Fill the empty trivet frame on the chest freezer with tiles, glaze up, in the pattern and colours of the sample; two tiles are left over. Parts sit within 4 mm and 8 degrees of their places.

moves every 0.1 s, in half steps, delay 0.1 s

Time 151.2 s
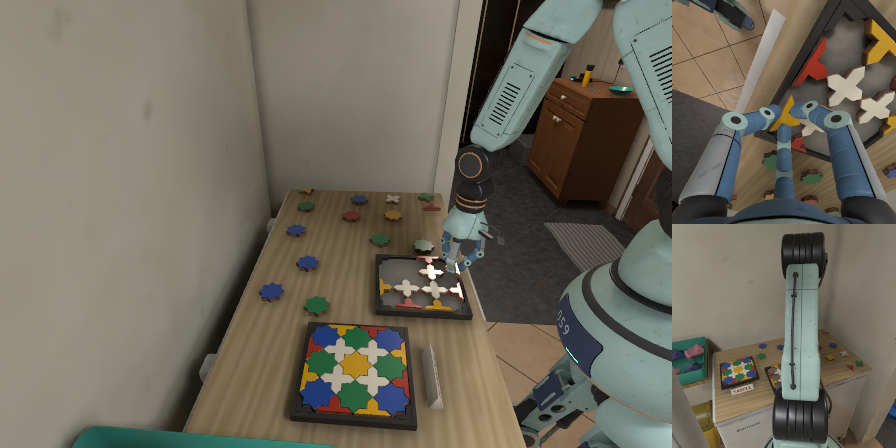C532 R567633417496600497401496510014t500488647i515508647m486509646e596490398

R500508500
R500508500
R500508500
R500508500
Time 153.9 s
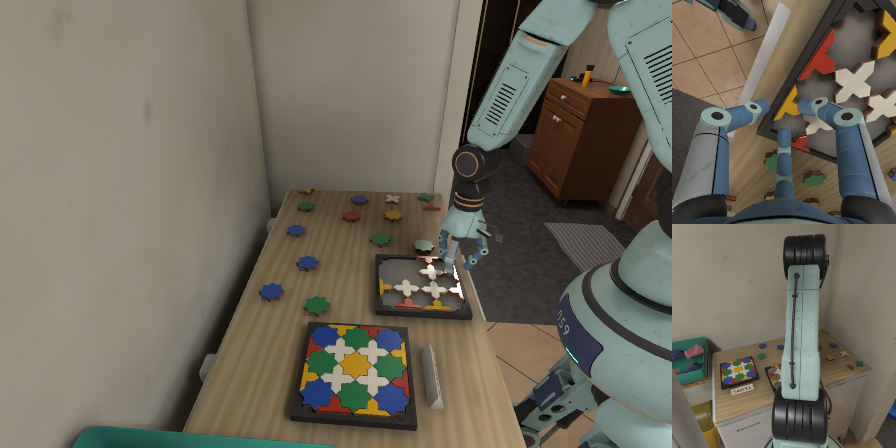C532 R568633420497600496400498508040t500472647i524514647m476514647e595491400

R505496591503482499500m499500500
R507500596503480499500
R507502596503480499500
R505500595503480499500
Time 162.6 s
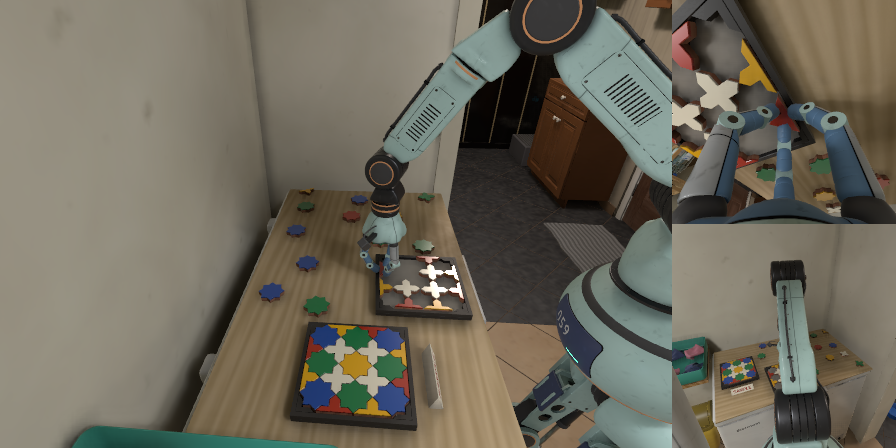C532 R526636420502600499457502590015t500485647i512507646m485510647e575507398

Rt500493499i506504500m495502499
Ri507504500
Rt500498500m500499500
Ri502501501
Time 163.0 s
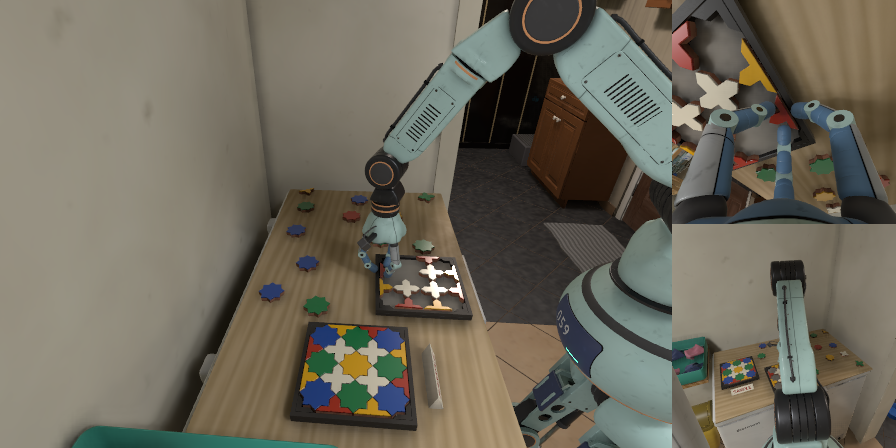C532 R526636420502600499457502590027t500479647i517510646m480512647e575507398

Rt500501500i500500501m502499500
hold
hold
R501488505500498500500t500494500i504502500m496503500
R503476518500496500500t500486500i511506500m489507500
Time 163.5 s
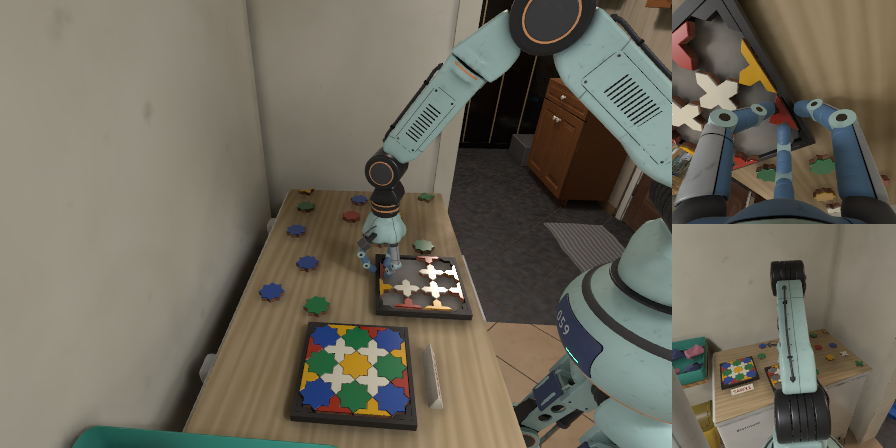C532 R526636420502600499457502590027t500479647i519511647m481511647e575507398

R511478548500488500500m489506500
R518488577500478500500
R522494598500472500500
R523498604500472500500
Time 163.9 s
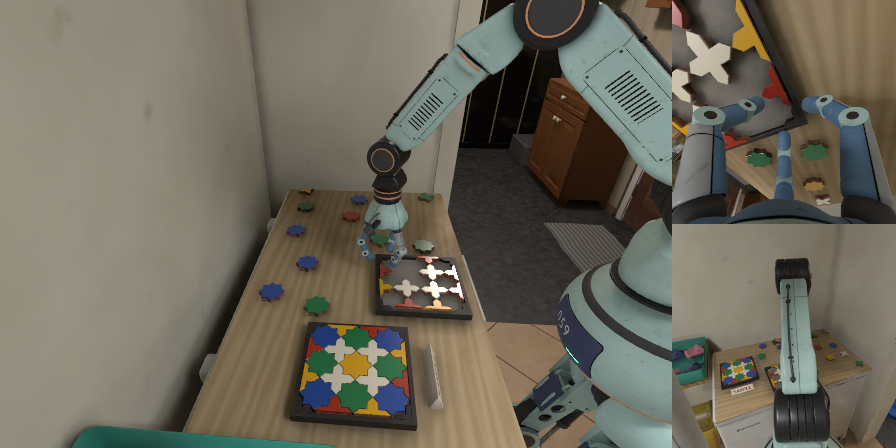C532 R528632430502600499449502586051t500466647i529516647m471517647e578506402

R525500605500472500500
R524502606502472501500
R524500606502472501500
R523500604502474501500
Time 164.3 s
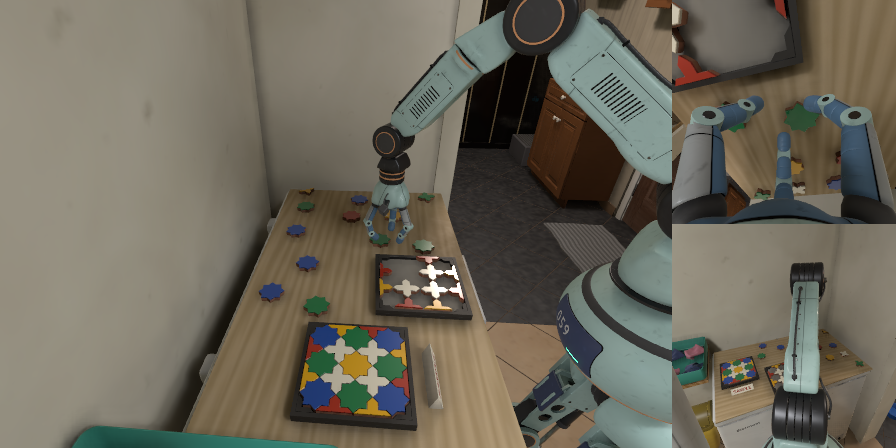C532 R534632453502600499431502573053t500465647i530517647m470517647e581509414

R524500602502474501500
R525500605502472501500
R524502606502472501500
R523502604502474501500
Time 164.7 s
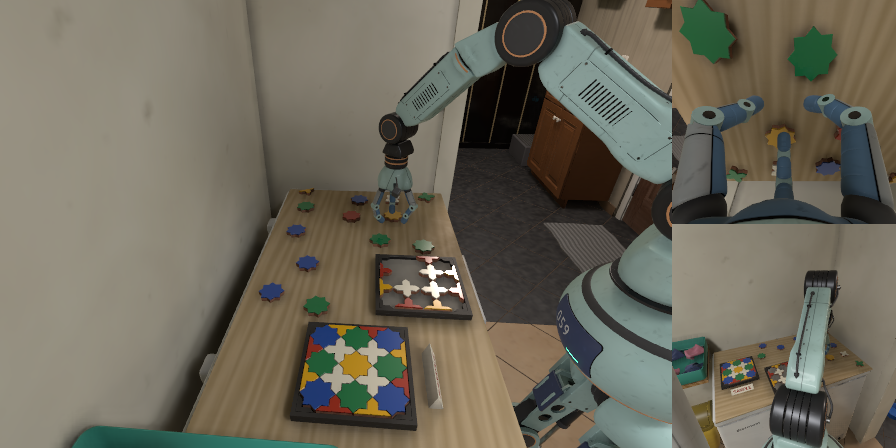C532 R539632475501600499418501557053t500465647i530517647m470517647e584516426

R523500604502474501500
R523500604502472501500
R523504604502472501500
R524508599502474501500
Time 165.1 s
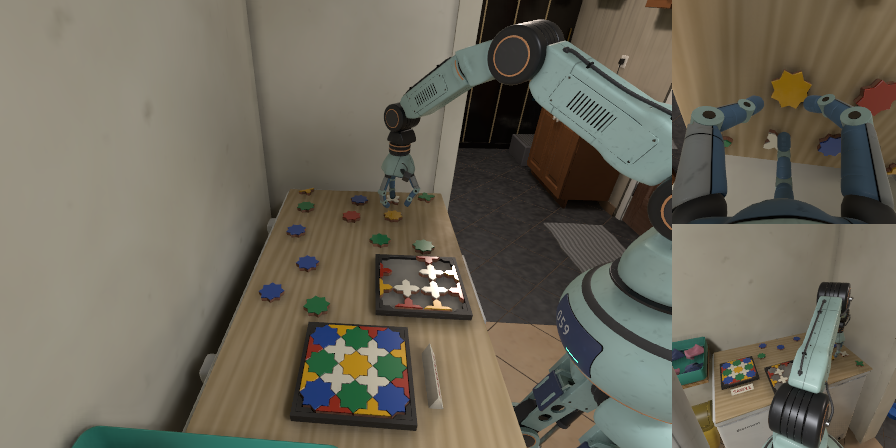C532 R545632498500600500408501539053t500465647i530517647m470517647e588526438

R518514577502480501500
R511520553502488501500
R505518524503494499500
R500514507
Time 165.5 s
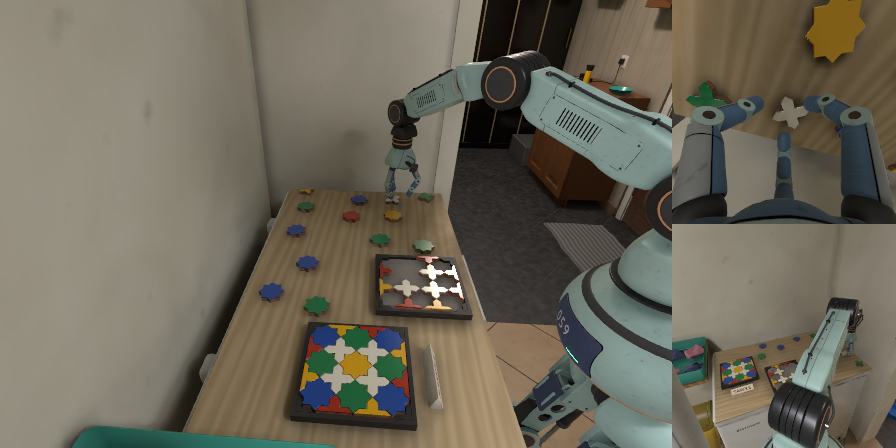C532 R549635515500600499403500524053t500465647i530517647m470517647e591540447

R498506499500500500500
R498502499
hold
hold
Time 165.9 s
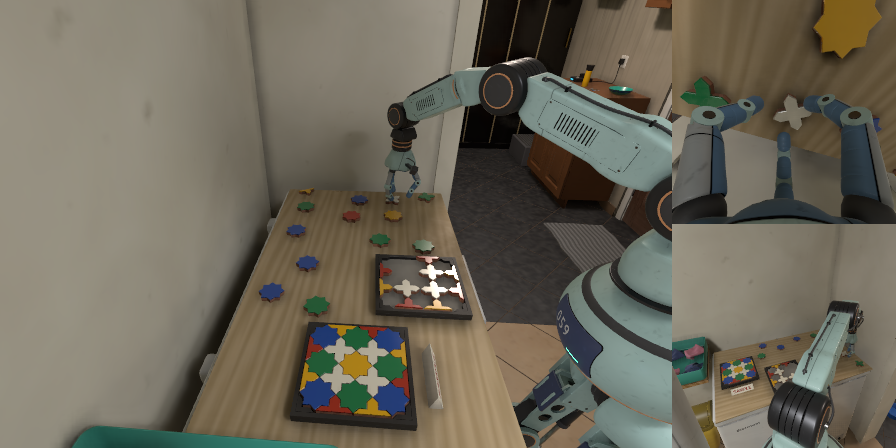C532 R549637516500600500403500523053t500465647i530517647m470517647e591542447

R500500500
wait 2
R500510500t500506500i495497500m505497500
R500518500
R499520502t500506500i495497500m505497500
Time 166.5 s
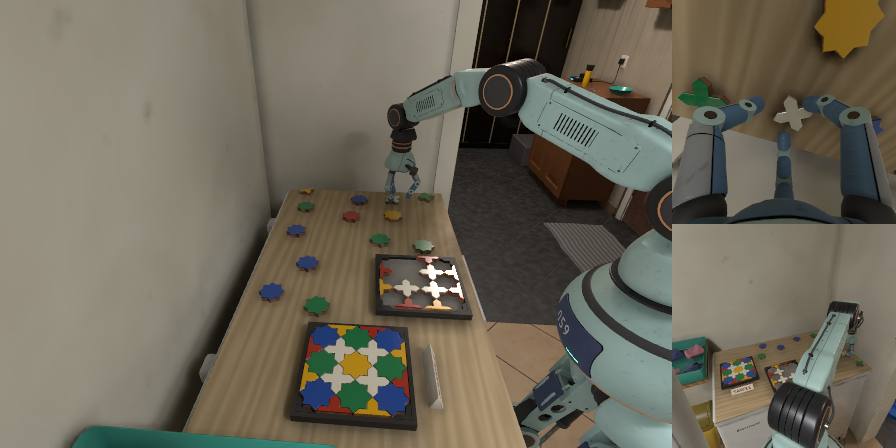C532 R549638516500600500403500524048t500469647i528516647m472516647e591543448

R500516500t500506500i495497500m505497500
R498510499t500506500i495497500m505497500
Rt500506500i495497500m505497500
R500500500t500506500i494497500m505497500
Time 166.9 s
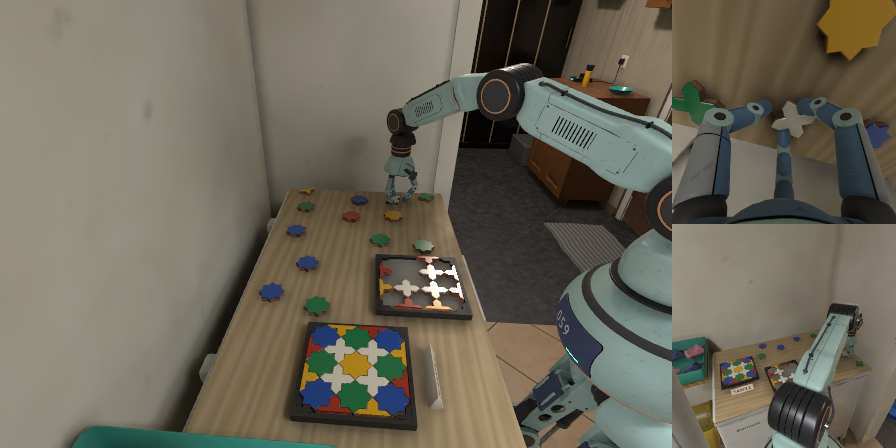C532 R549641516500600500403500523034t500476647i522512647m478513647e590545448

Rt500505499i499500499m501500499
Rt500506500
Rt500505500
Rt500504500
